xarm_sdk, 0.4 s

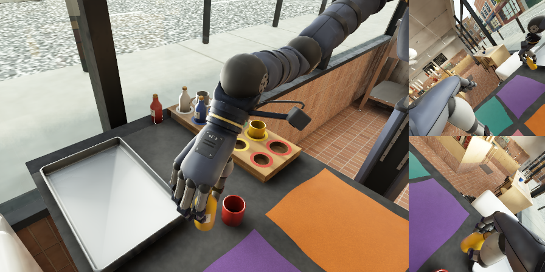R 751 -149 123, 0 1 -100, 97 23 0, 32, tips 15 24 124, 21 71 125, 3 72 125, -13 66 122, -27 68 109. L 510 191 322, 41 -9 -91, -89 19 -42, 96, tips 15 12 123, 21 -106 124, 4 -106 125, -13 -107 122, -28 -104 102. Base. Camera 948 44 479, -55 -58 -60, -75 66 4
right.set_servo_cartesian([750.6, -148.8, 122.8, 179.9, -0.5, 103.1])
right.set_gripper_position(281)
right.move_thumb(14.8, 24.4, 124.1)
right.move_index(21.2, 70.8, 125.3)
right.move_middle(3.5, 71.5, 125.1)
right.move_ring(-12.7, 66.1, 121.7)
right.move_little(-27.4, 68.3, 109.1)
left.set_servo_cartesian([509.7, 190.9, 321.7, -155.1, -0.1, -102.3])
left.set_gripper_position(850)
left.move_thumb(15.0, 12.0, 123.1)
left.move_index(21.1, -105.7, 124.2)
left.move_middle(4.0, -106.2, 125.3)
left.move_ring(-12.5, -106.9, 121.5)
left.move_little(-28.2, -104.4, 102.2)
base.move(0.0, 0.0, 0.0)

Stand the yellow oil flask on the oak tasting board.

right.set_servo_cartesian([685.5, -185.3, 139.3, 179.9, -0.7, 104.8])
right.set_gripper_position(153)
right.move_thumb(16.0, 33.3, 122.1)
right.move_index(20.3, 65.0, 124.0)
right.move_middle(3.7, 67.9, 124.0)
right.move_ring(-12.7, 66.7, 121.8)
right.move_little(-27.3, 68.8, 109.1)
left.set_servo_cartesian([509.2, 190.4, 322.0, -155.1, 0.0, -102.2])
